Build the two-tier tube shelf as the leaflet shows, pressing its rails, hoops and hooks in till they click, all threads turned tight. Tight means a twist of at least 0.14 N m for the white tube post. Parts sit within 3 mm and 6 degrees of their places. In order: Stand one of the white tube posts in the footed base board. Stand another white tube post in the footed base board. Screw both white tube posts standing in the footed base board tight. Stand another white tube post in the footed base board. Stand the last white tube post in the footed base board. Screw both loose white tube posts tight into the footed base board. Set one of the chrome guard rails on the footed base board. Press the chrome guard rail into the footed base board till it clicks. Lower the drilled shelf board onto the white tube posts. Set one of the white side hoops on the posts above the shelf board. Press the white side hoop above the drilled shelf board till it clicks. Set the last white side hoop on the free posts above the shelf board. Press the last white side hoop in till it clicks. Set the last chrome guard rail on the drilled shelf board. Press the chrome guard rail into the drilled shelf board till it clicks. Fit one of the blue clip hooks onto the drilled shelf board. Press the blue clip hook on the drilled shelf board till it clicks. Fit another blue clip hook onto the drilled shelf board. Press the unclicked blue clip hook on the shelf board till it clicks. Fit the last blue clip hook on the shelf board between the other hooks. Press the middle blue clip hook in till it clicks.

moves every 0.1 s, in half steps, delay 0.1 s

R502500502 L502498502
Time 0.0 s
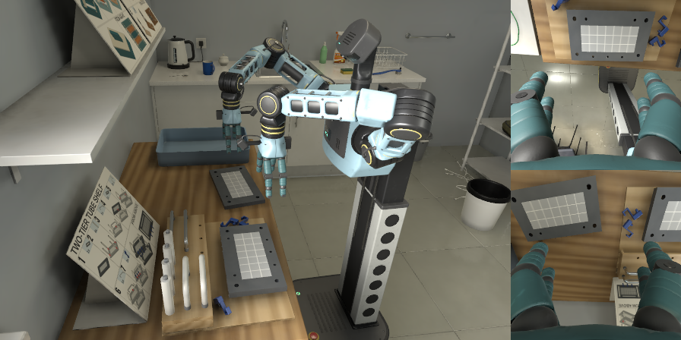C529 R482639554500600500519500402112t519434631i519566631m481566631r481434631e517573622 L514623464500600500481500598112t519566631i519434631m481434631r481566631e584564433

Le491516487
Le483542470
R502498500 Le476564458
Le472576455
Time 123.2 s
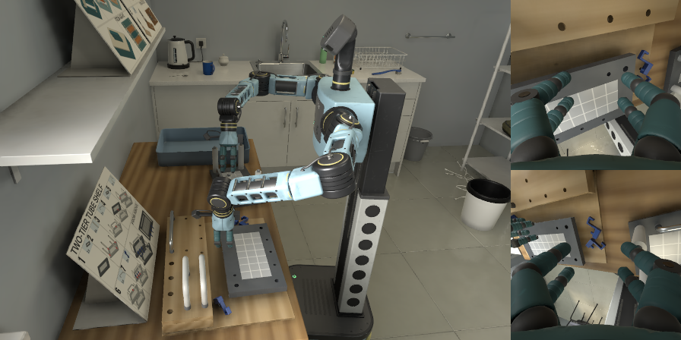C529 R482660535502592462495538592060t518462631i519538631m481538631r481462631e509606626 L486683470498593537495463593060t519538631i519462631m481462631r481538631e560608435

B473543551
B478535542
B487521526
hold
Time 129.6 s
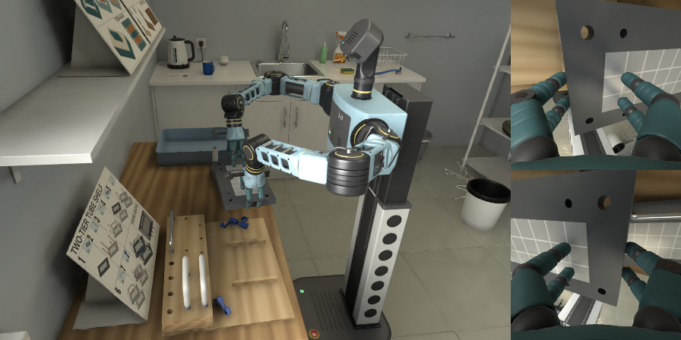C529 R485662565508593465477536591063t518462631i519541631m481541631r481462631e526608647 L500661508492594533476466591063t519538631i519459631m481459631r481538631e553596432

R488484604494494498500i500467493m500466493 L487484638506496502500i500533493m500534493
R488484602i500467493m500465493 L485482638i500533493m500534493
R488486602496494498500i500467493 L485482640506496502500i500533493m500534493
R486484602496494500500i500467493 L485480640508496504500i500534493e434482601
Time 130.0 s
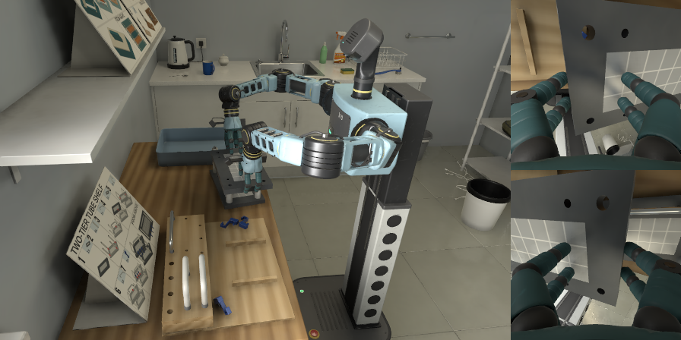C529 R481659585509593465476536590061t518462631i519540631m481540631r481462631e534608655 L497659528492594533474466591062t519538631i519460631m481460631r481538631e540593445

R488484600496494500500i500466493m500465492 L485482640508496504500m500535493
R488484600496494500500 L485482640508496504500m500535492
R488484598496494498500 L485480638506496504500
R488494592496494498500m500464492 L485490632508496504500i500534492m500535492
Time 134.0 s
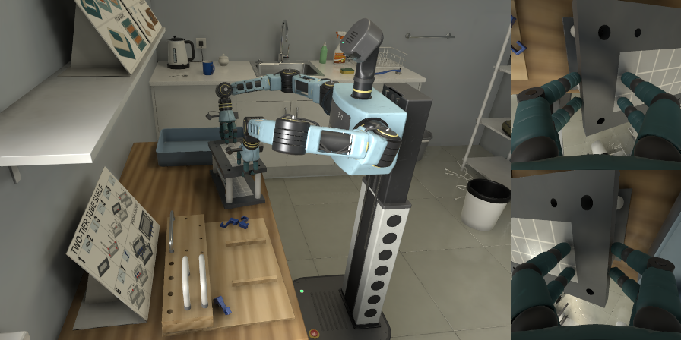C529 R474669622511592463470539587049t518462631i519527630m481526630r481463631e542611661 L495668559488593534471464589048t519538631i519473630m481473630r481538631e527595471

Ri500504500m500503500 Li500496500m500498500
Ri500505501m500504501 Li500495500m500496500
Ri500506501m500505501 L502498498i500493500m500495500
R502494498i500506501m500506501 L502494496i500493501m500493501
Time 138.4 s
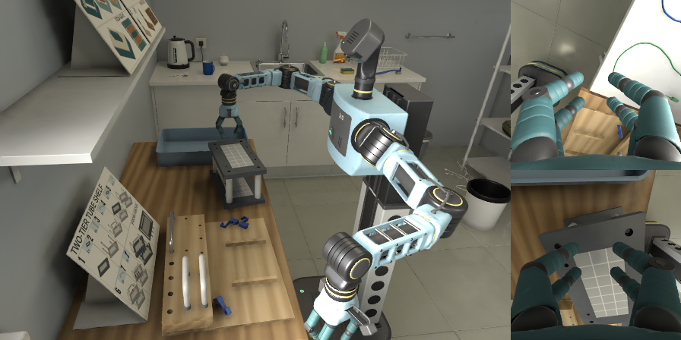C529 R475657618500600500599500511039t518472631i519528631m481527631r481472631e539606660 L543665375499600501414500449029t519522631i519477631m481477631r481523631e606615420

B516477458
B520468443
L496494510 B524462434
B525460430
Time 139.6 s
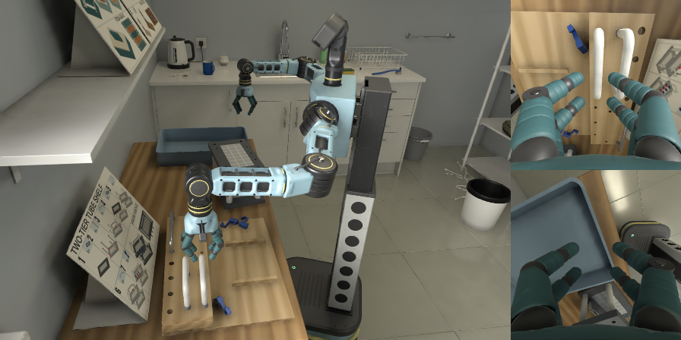C529 R490657686500600500597500476039t518472631i519528631m481527631r481472631e564606703 L470665435499600501402500481029t519522631i519477631m481477631r481523631e544615454

hold
hold
hold
hold
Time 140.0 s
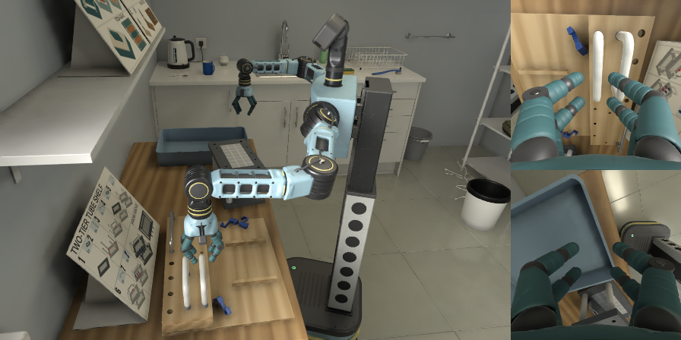C529 R489658686500600499597500476039t518472631i519528631m481527631r481472631e564606703 L469665435500600500402500481029t519522631i519477631m481477631r481523631e544615454

hold
hold
hold
R503500501
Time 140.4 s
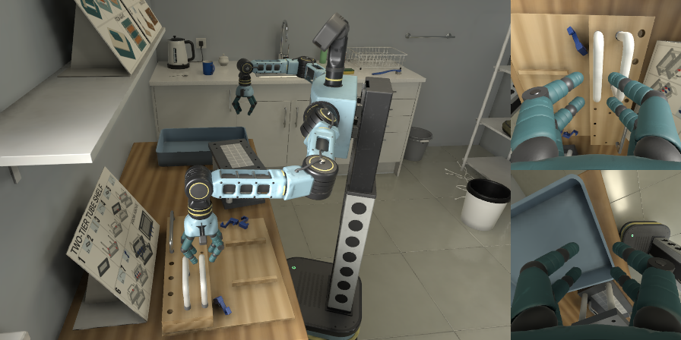C529 R489657686500600500597500476039t518472631i519528631m481527631r481472631e564606703 L470665435499600501402500481029t519522631i519477631m481477631r481523631e544615454

hold
E501500
E517498
E545496
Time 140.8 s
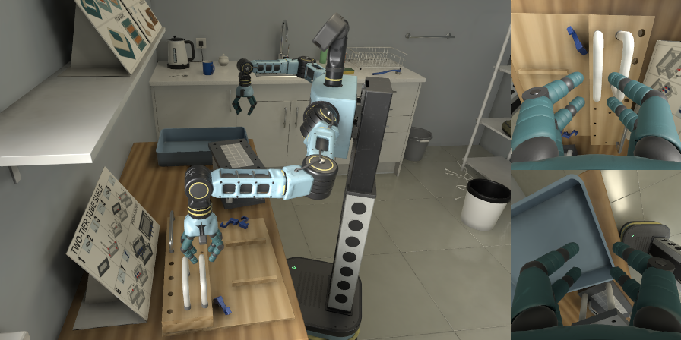C529 R489657686500600500597500476039t518472631i519528631m481527631r481472631e564606703 L470665435499600501402500481029t519522631i519477631m481477631r481523631e544615454

E579493
E601491
E604490
E585492
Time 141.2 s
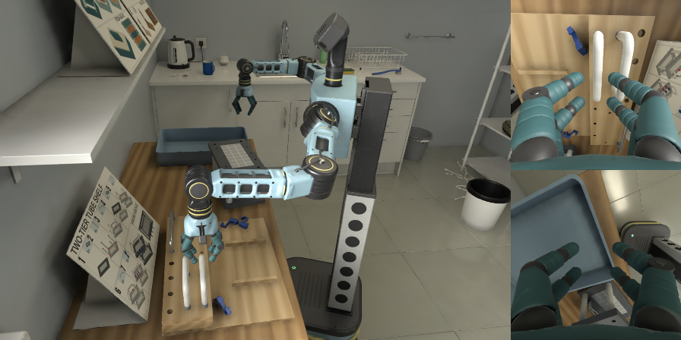C529 R489657686500600500597500476039t518472631i519528631m481527631r481472631e564606703 L470665435500600501402500481029t519522631i519477631m481477631r481523631e544615454

hold
hold
hold
hold
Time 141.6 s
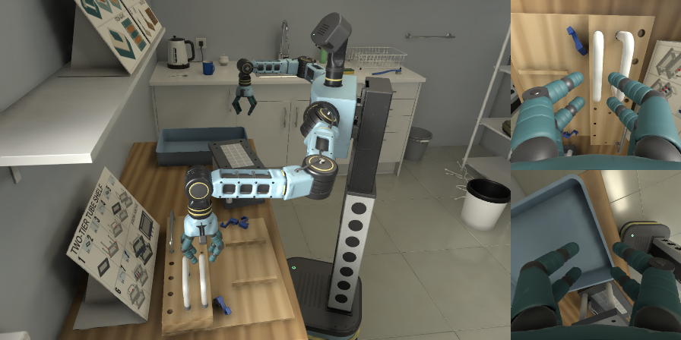C529 R489657686500600500597500476039t518472631i519528631m481527631r481472631e564606703 L470665435499600501402500481029t519522631i519477631m481477631r481523631e544615454

hold
hold
hold
L502516500
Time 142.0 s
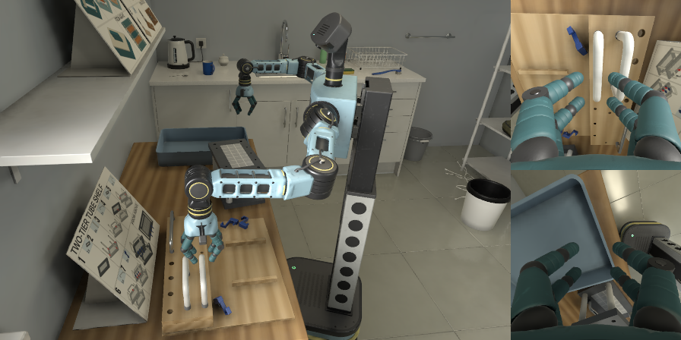C529 R489657686500600500597500476039t518472631i519528631m481527631r481472631e564606703 L470665435499600501402500481029t519522631i519477631m481477631r481523631e544615454

L500532500
L498550502498502500500
L498554502t500496500i500505500m500506500r500494500
L498552502
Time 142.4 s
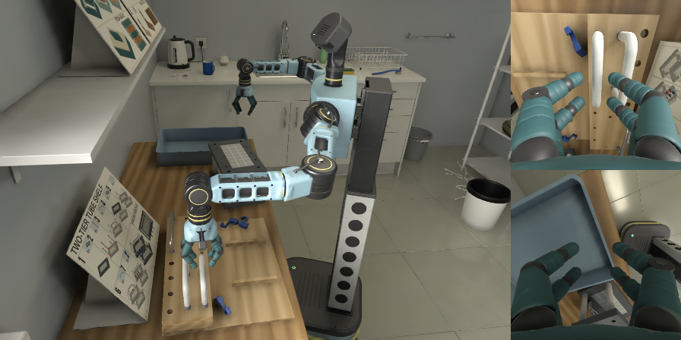C529 R489657686500600500597500476039t518472631i519528631m481527631r481472631e564606703 L469672435500600500402500482027t519521631i519478631m481478631r481522631e543615454

L502544500t500496501i500505500m500506500r500494500
L502528500t500496501i500505500m500506500r500494500
Lt500495500i500505500m500506500r500494500
Lt500494500i500505500m500506500r500494500
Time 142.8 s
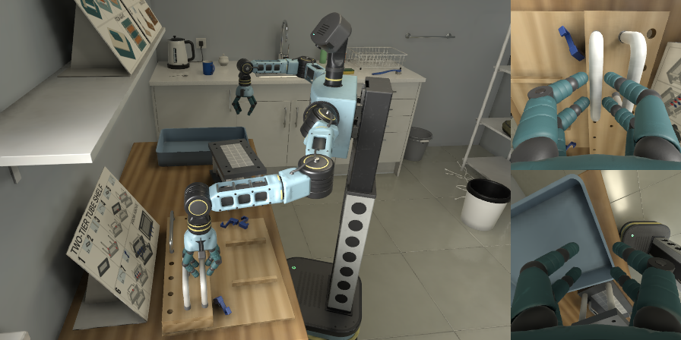C529 R489657686500600500597500476039t518472631i519528631m481527631r481472631e564606703 L469677435500600500402500482017t519517632i519484631m481485631r481515631e543615455

Lt500494500i500505500m500501500r500499500
Lt500496498i500506498m500507497r500493497
Lt500491495i500515493m500517492r500483492
Lt500486492i500524487m500525487r500476487
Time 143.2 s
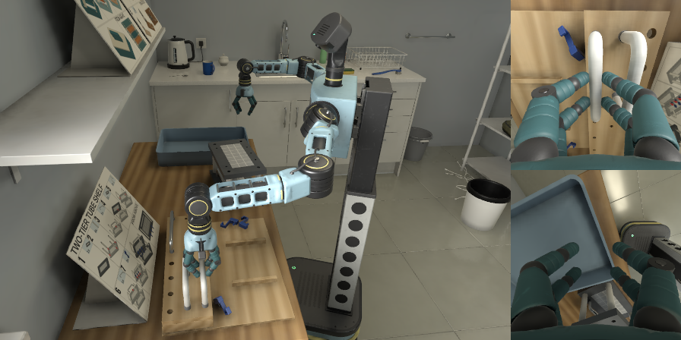C529 R489657686500600500597500476039t518472631i519528631m481527631r481472631e564606703 L469677435500600500402500482012t519514631i519485632m481486632r481514632e543615455

Lt500485493m500525487r500475487
hold
Lr500476488
hold
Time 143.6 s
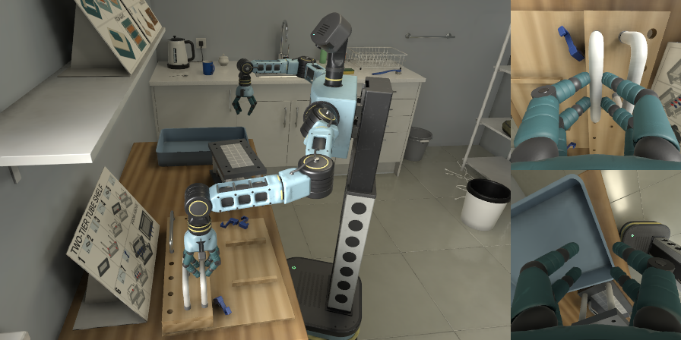C529 R489657686500600500597500476039t518472631i519528631m481527631r481472631e564606703 L469678435500600500402500482010t519513630i519487631m481487631r481513631e543615455

hold
L502474500
L502444502
L503402505
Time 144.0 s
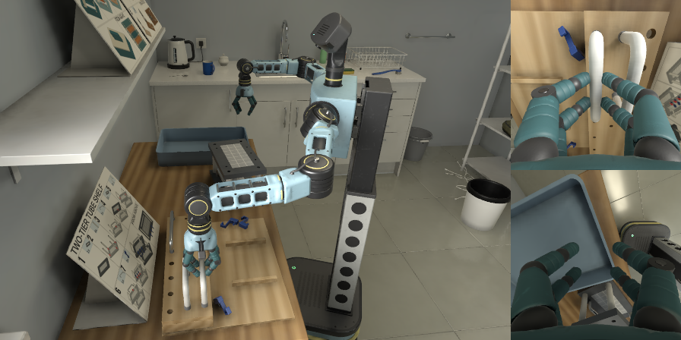C529 R489657686500600500597500476039t518472631i519528631m481527631r481472631e564606703 L469675435500600500402500482010t519513630i519487631m481487631r481513631e543614454

L503374513500502500500e496500501
L505366544500510500500e494500501
L505376581500518500500
R502500502 L505408622500526500500
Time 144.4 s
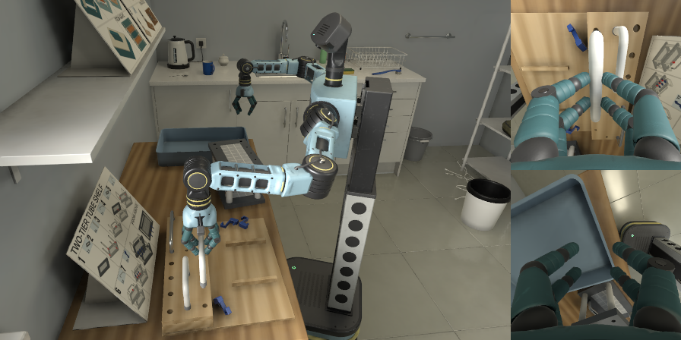C529 R489657686500600500597500476039t518472631i519528631m481527631r481472631e564606703 L469655440499600500401499486010t519513630i519487631m481487631r481513631e543615454

L505442648500532498500
L506468665500536498500
L508482673500538498500
L508486675502540498500
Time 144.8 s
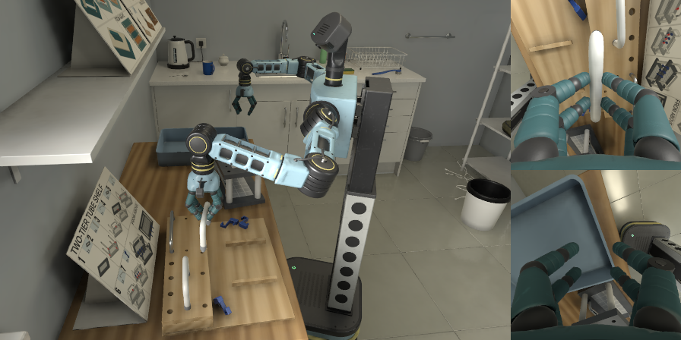C529 R489657686500600500597500476039t518472631i519528631m481527631r481472631e564606703 L469647465499600499400499505010t519513630i519487631m481487631r481513631e542613455

L508488675502540498500
L508488673502540498500
L508488673502538498500
L508488673502538498500
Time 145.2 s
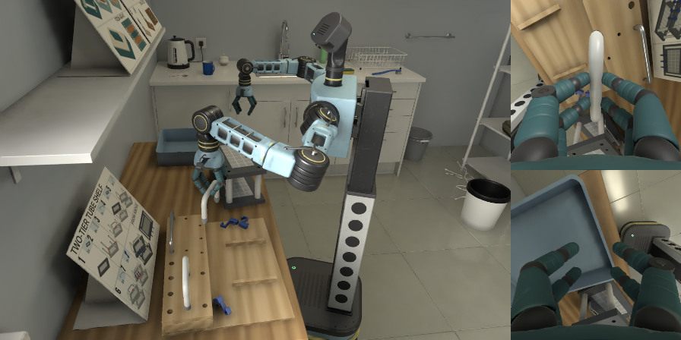C529 R489657686500600500597500476039t518472631i519528631m481527631r481472631e564606703 L470645493499600498404500526010t519513630i519487631m481487631r481513631e534608456

L508488675502538498500
L508488675504540499500e403442551
L510488676504540499500e400434565
L510488674502540500500e399430581
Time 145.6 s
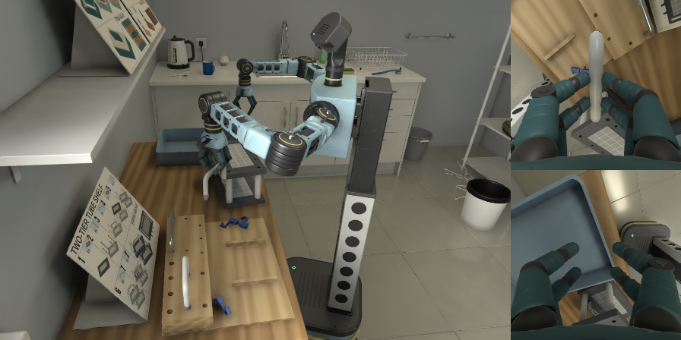C529 R489657686500600500597500476039t518472631i519528631m481527631r481472631e564606703 L470643521500600499412500547010t519513630i519487631m481487631r481513631e519599463

L511488672502538500500e400434595
L508488673502538500500e404442608
L508488673504538499500e409450622
L508488673504538499500e417460634
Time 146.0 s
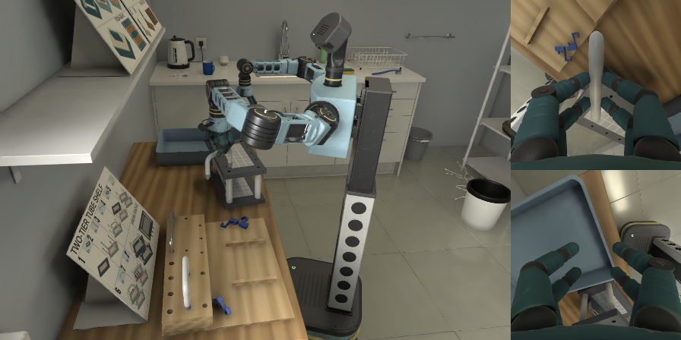C529 R489657686500600500597500476039t518472631i519528631m481527631r481472631e564606703 L471641549499600498424501564010t519513630i519487631m481487631r481513631e503589480

L508490673502538498500e429464642
L508490673502538500500
L508488673502540500500
L510488674504540501500
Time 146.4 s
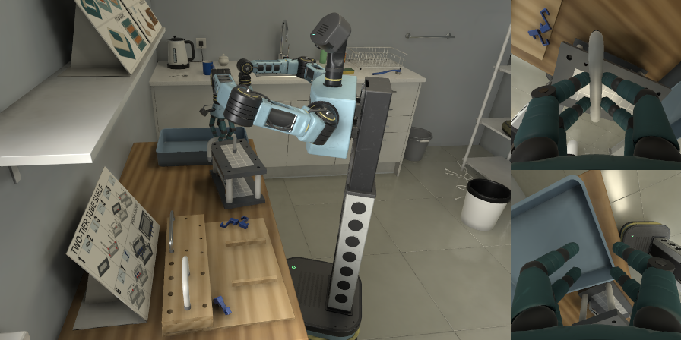C529 R489657686500600500597500476039t518472631i519528631m481527631r481472631e564606703 L472639577500600498439501579010t519513630i519487631m481487631r481513631e492584504

L510488674504540501500
L509488672504538501500
L508492665504536501500
L507508641504532501500
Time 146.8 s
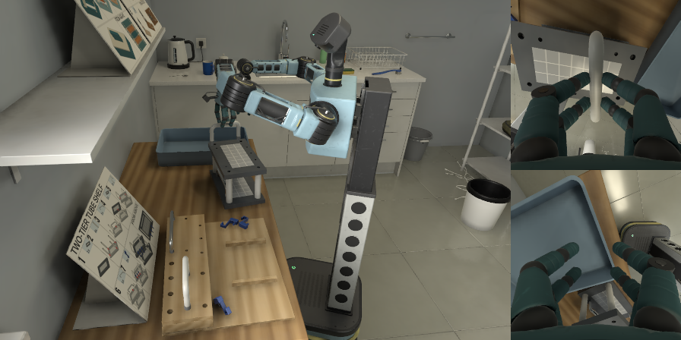C529 R489657686500600500597500476039t518472631i519528631m481527631r481472631e564606703 L473637605500600499458501591010t519513630i519487631m481487631r481513631e490584531

L507526610504526501500
L506544569
L503550533
L502540511
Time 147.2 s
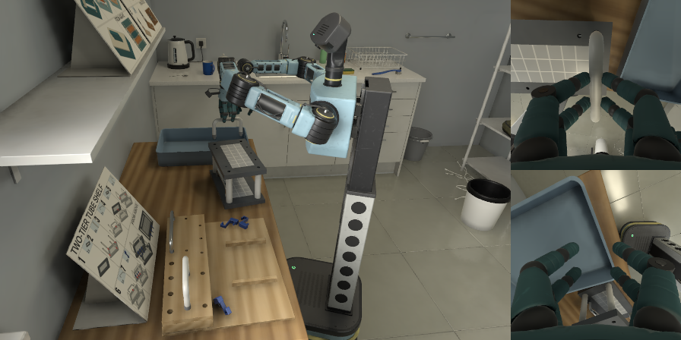C529 R490657686500600499597500476039t518472631i519528631m481527631r481472631e564606703 L473643620500600499468501595010t519513630i519487631m481487631r481513631e492589545

L502522500
hold
hold
hold
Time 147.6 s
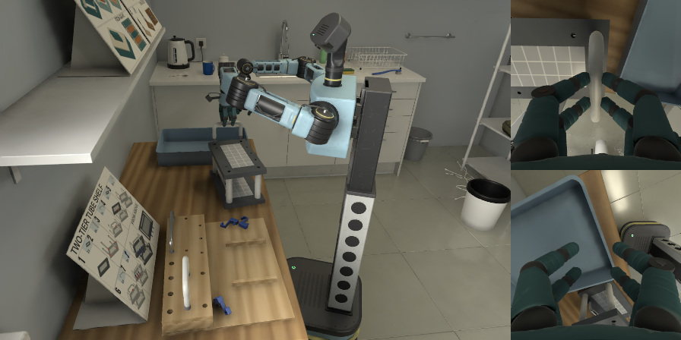C529 R489657686500600499597500476039t518472631i519528631m481527631r481472631e564606703 L473646620500600500468500595010t519513630i519487631m481487631r481513631e492590545

hold
hold
hold
L502500492
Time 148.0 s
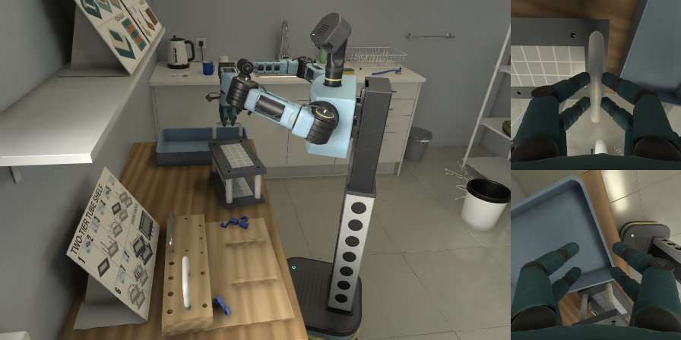C529 R489657686500600499597500476039t518472631i519528631m481527631r481472631e564606703 L473646620500600500468500595010t519513630i519487631m481487631r481513631e492590545

hold
hold
Lt500487495i500523488m500525487
hold
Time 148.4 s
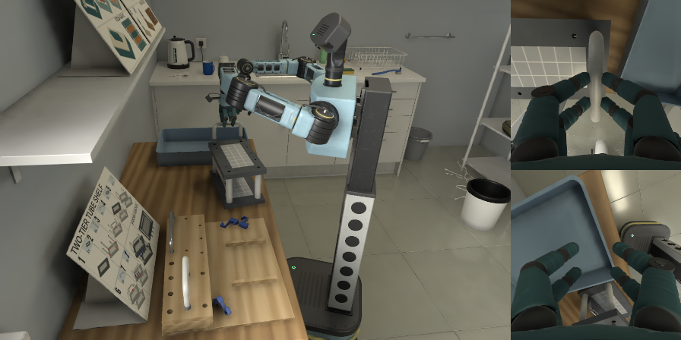C529 R489657686500600499597500476039t518472631i519528631m481527631r481472631e564606703 L473646619500600500468500595010t519513630i519487631m481487631r481513631e492590545

hold
L502500498498502500500
L502504498
L503508496498500498500
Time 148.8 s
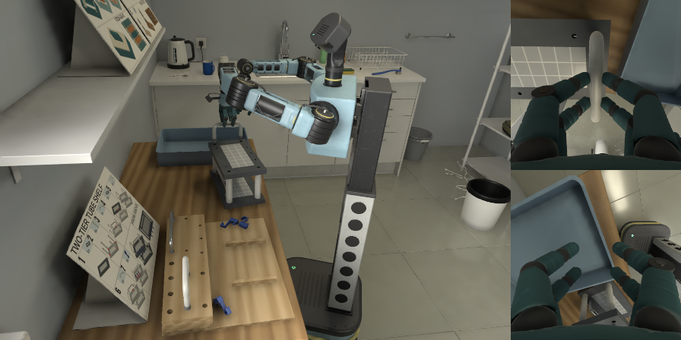C529 R489657686500600499597500476039t518472631i519528631m481527631r481472631e564606703 L473646620500600500469501595010t519513631i519487631m481487631r481513631e492590545

L501514496
L501516496
L501516496
L503512496
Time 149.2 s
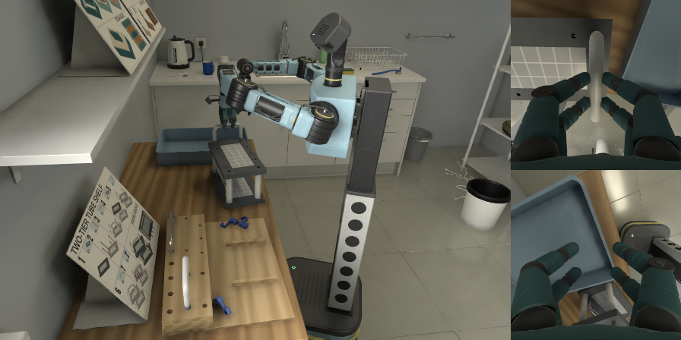C529 R489657686500600499597500476039t518472631i519528631m481527631r481472631e564606703 L473649619501600499468501595010t519513631i519487631m481487631r481513631e492591545

hold
hold
hold
Lt500490496i500518492m500519491r500481492
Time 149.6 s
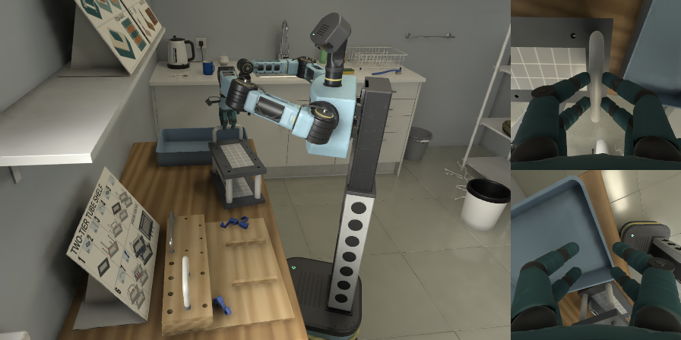C529 R489657686500600499597500476039t518472631i519528631m481527631r481472631e564606703 L473650619501600499468501595010t519513631i519487631m481487631r481513631e491592545

Lt500496499i500506498m500507498r500494498
Lt500501500i500499500m500499500r500501500
Lt500503500i500497500m500497500r500503500
Lt500505500i500495500m500495500r500505500
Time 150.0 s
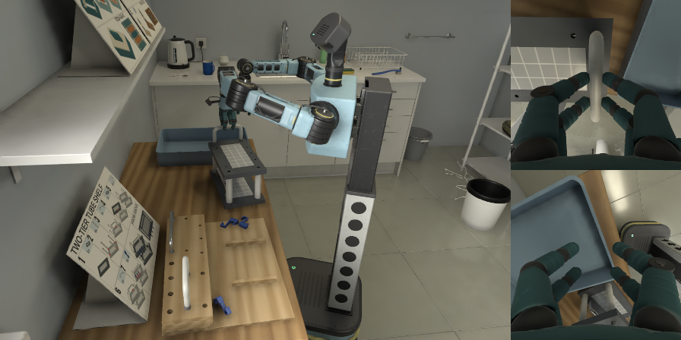C529 R490657686500600499597500476039t518472631i519528631m481527631r481472631e564606703 L473650619501600499468501595014t519515631i519485631m481485631r481515631e491592545

Lt500506500i500495500m500494500r500506500
Lt500503500m500496500r500504500
Li500498500
hold
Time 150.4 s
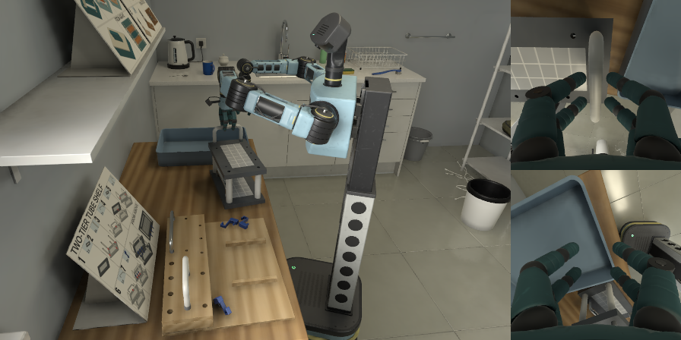C529 R489657686500600499597500476039t518472631i519528631m481527631r481472631e564606703 L473650619501600499468501595024t519520631i519480631m481480631r481520631e491592545

hold
L500496498
L500480498502500502500
L501466496t500495500i500505500m500506500r500494500
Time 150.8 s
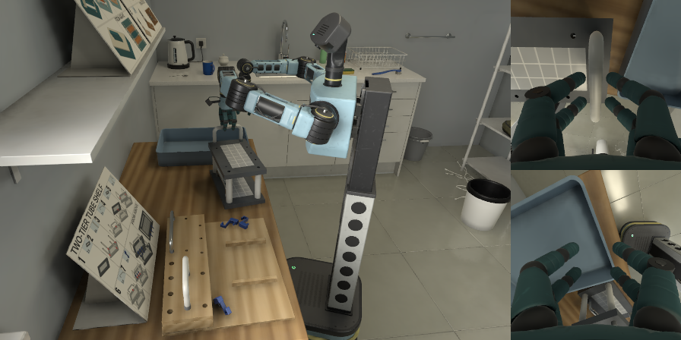C529 R489657686500600499597500476039t518472631i519528631m481527631r481472631e564606703 L473649620501600499468501595024t519520631i519480631m481480631r481520631e492592545

L503466496
L503478496t500495500i500505500m500506500r500494500
L503490496t500495500i500505500m500506500r500494500
Lt500495500i500505500m500506500r500494500
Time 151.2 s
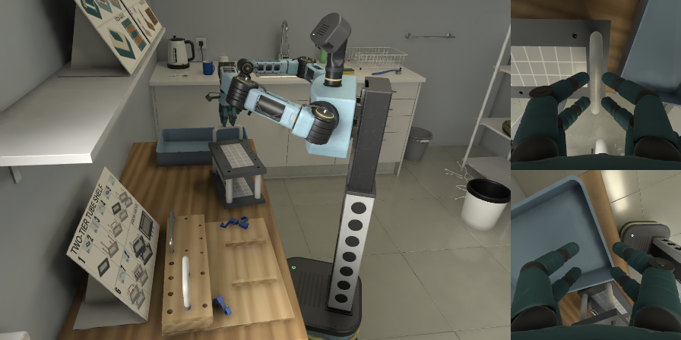C529 R490657686500600499597500476039t518472631i519528631m481527631r481472631e564606703 L473645619500600500468500595012t519514631i519485631m481486631r481514631e492590545

Lt500495500i500505500m500506500r500494500
Lt500495500i500505500m500506500r500494500
Lt500495500i500505500m500506500r500494500
Lt500495500i500505500
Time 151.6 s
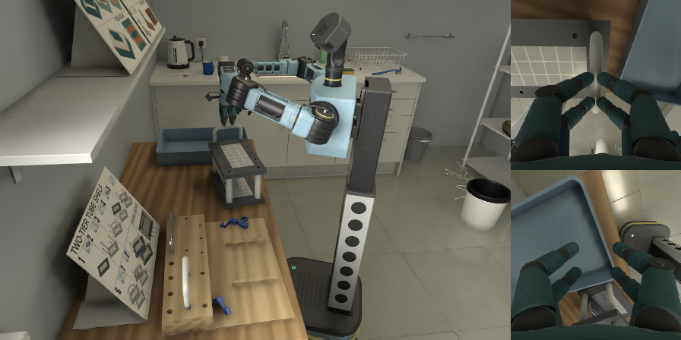C529 R489657686500600499597500476039t518472631i519528631m481527631r481472631e564606703 L473645619500600500468500595001t519508631i519491631m481492632r481508632e492590545

L501500496t500499500i500502500m500503499r500497499
L500504498t500492496i500513494m500515493r500485493
L500506498t500496498i500507497m500508496r500492496
L502508498t500494497i500510495m500512494r500488494
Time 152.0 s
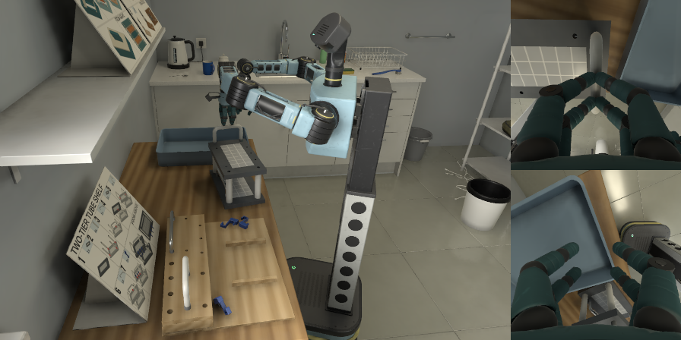C529 R489657686500600499597500476039t518472631i519528631m481527631r481472631e564606703 L473645619500600500468500595000t519505631i519493631m481494632r481506632e492590545

L503510496t500497499i500505498m500507497r500493497
L503514496m500506497r500494497
L503518496t500498499e500502502
L501522496t500495497i500508496m500510495r500490495
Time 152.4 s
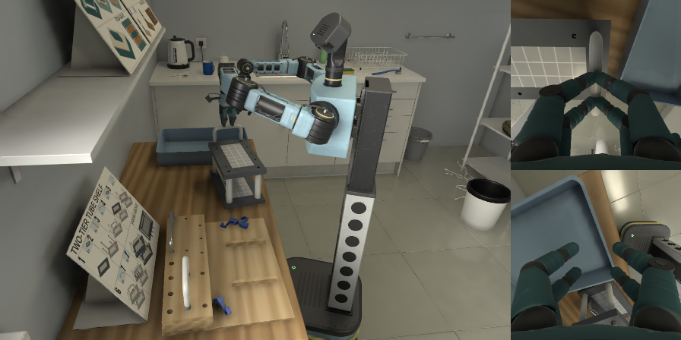C529 R490657686500600499597500476039t518472631i519528631m481527631r481472631e564606703 L473647619500600500468500595000t519506631i519493631m481494631r481506631e492590545

L500526498t500495498
L500530498t500494498i500509496m500511496r500489496
L500532498
hold
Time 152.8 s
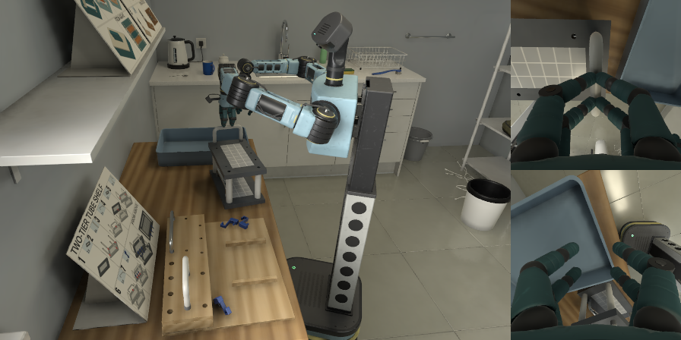C529 R490657686500600500597500476039t518472631i519528631m481527631r481472631e564606703 L473647619500600501468499595000t519506631i519494631m481494631r481506631e492590545

hold
L500524498
L502512498
L502500498
